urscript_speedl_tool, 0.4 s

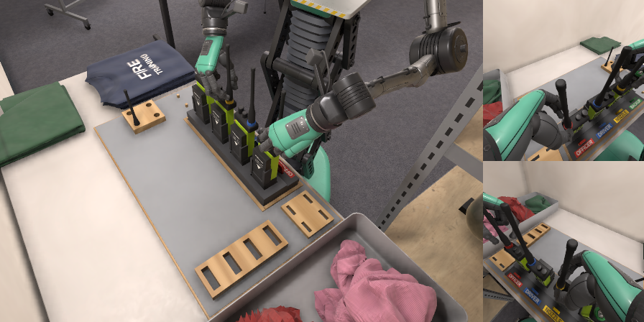R -35 556 670, 45 88 -16, -63 18 -76, 25, tips 15 27 124, 23 66 125, 7 67 125, -10 41 61, -21 40 54. L 82 554 500, -4 87 48, 91 -17 39, 28, tips 15 -25 124, 23 -70 126, 6 -68 126, -10 -40 63, -22 -40 56. Base. Camera 786, 0 79 62, 100 0 0

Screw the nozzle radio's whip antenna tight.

speedl(in_tool([0.000, 0.006, -0.002, 0.85, -0.33, -1.67]), a=5) # right
rq_move(186) # right
set_thumb([0.000, 0.000, 0.000]) # right
set_index([0.000, 0.000, 0.000]) # right
set_middle([0.000, 0.000, 0.000]) # right
set_ring([0.000, 0.000, 0.006]) # right
set_little([-0.001, 0.000, 0.012]) # right
speedl(in_tool([0.000, 0.003, 0.000, 0.60, 0.21, -1.13]), a=5) # left
rq_move(183) # left
set_thumb([0.000, 0.000, 0.000]) # left
set_index([0.000, 0.000, 0.000]) # left
set_middle([0.000, 0.000, 0.000]) # left
set_ring([0.000, -0.001, 0.006]) # left
set_little([0.000, -0.001, 0.004]) # left
set_base([0.000, 0.000, 0.000])
